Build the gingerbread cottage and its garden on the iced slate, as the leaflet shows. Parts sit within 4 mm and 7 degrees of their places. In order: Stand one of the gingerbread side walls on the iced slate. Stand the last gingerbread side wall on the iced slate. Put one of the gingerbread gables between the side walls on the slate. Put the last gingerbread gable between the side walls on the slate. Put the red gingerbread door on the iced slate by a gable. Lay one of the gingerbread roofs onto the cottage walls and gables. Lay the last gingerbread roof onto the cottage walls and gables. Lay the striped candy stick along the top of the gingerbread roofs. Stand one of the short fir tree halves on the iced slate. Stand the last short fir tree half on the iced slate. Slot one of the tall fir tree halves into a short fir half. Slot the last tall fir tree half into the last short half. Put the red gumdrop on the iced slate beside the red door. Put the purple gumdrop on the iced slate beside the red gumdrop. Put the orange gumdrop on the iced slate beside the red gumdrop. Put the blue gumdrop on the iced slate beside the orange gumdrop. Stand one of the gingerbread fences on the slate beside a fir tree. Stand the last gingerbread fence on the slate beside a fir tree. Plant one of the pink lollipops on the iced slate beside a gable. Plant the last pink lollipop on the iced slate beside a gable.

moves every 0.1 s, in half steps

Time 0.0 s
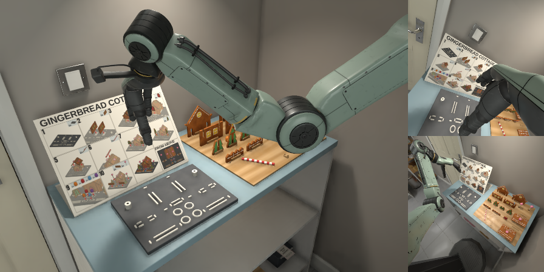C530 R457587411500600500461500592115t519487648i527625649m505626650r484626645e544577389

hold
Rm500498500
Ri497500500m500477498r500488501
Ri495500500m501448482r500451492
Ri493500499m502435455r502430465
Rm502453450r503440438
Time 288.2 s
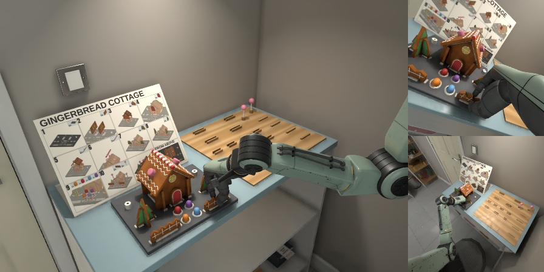C530 R503651417497600504452495587005t520539648i521573650m508552585r487549576e607615393

Rm500500503r500499505
Rm500500503
R500496500
R500482500m500500502
R500464500
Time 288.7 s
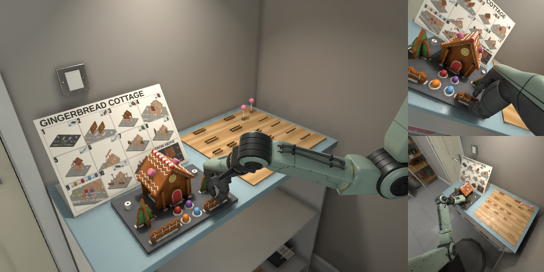C530 R503648417497600504452495587005t520539648i521573650m508552589r487549580e606615393

R500446500
R500434500
R500430500
R500434500
R500448500
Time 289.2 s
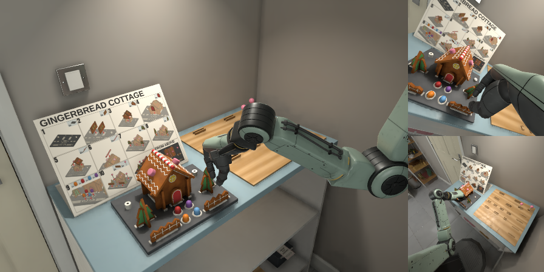C530 R503631417496600505452494587005t520539648i521573650m508552590r487549580e601614393

R500462500
R500480500
hold
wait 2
Rt500495502i500508502m499500505
Rt499479503i499525503m498506526
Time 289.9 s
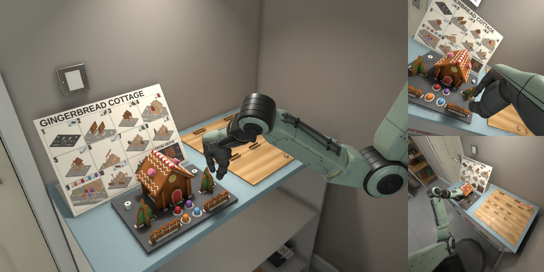C530 R503627417497600505452494587006t519538649i521575650m508552591r487549580e598613393

Rt500462502i505538502m497533551
Rt501460499i508538499m499560552
Rt501467496i508527496m502564532
Ri506514496m502539508
Rm502519500
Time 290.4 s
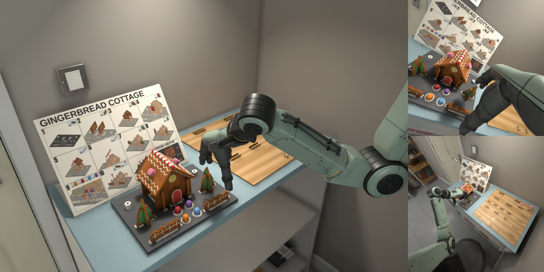C530 R503627417497600504452495587111t520489648i529621651m508618650r487549580e598613393

hold
R503500503t500501500i501501499m500497500
R507500519t500505501i500498499m500490500
R509500538500498497500t500508501i500496499m500488500
R514500558t499510501i500493499m500489500
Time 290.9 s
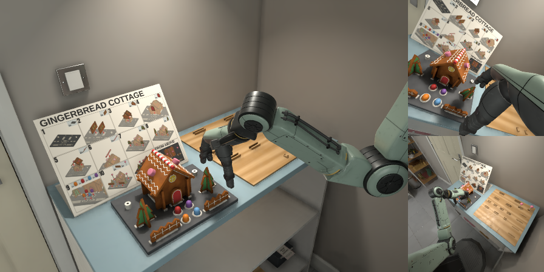C530 R504627421498600504451495587105t520492648i531617651m508615650r487549580e599613394

R518500571503498497500t499511500i500492499m500490500
R522502584503496497500t500511500i500490500m500489500
R525502593503496497500t500511500i500490500m500489500
R524500595503496497500t500510500i500490500m500489500
R524500595504496496500t500511500i500489500m500489500
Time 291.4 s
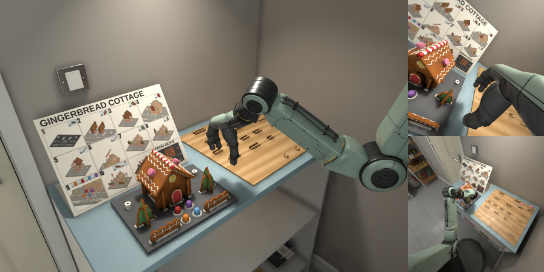C530 R510627444501600506448496585072t519509649i530602650m508598650r487549580e602614400

R524500595t500510500i500489500m500489500
R524500595504498499500t500510500i500489500m500489500
R523500597506496497500t500510500i500489500m500495500
R524502595504496496500t500510500i500494500m500495500
R524502595504496496500t500509500i500494500
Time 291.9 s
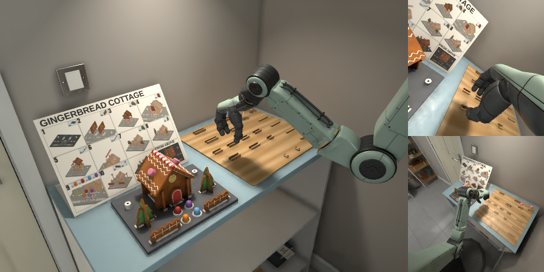C530 R517628471504600508445495583042t519524649i530585650m508585650r487549580e602613407

R524500595504496496500t500501499i500498499m500496499
R524500595503496497500t500499500i500498500m500499500
R524500595504496499500t500502500i500499500
R524500595506498497500t500503500i500499500m500499500
R524500595504498496500t501507499i500497499m500497499r500500498
